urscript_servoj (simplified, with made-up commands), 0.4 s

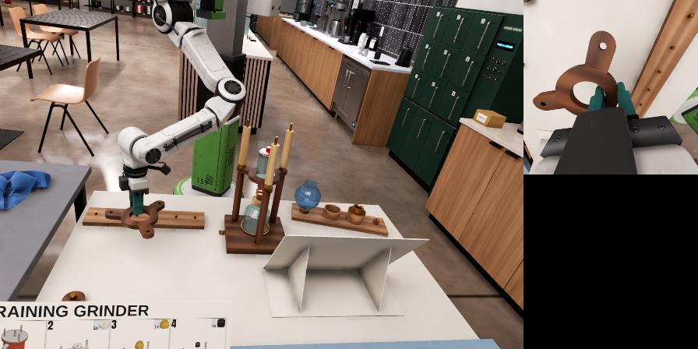R joints -75 61 108 89 -60 -73 13, 719 148 158, 0 0 -100, -58 -81 0, 25. Torso joints 605. Base. Camera 1464 766 818, -85 -26 -47, -37 92 15
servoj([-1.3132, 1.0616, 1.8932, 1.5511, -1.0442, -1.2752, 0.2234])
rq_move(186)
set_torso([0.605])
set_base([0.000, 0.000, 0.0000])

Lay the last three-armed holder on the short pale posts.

servoj([-1.5057, 1.1699, 1.8277, 1.7639, -1.1212, -1.4158, -0.0562])
rq_move(255)
